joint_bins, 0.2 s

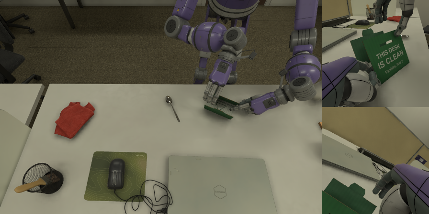R joints 61 20 -49 110 -13 -94 65, 560 -94 100, 29 -10 -95, 90 -32 30, 58, tips 15 10 125, 21 82 125, 4 82 125, -12 83 122. L joints 58 17 -22 75 68 -76 -22, 516 56 2, -36 -37 -86, -71 71 -1, 0, tips 33 -78 94, 29 -110 121, 6 -40 64, -10 -38 59. Torso joints 394. Base. Camera 1007 -232 718, -51 -9 -86, -16 99 -1

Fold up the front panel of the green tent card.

134 124 141 112 154 127 117 149 128 128 128 128 128 128 128 128 128 128 128 128 128 128 128 128 128 128 128 0 128 128 128 128 128 128 128 128 128 128 128 128 128 128 128 128
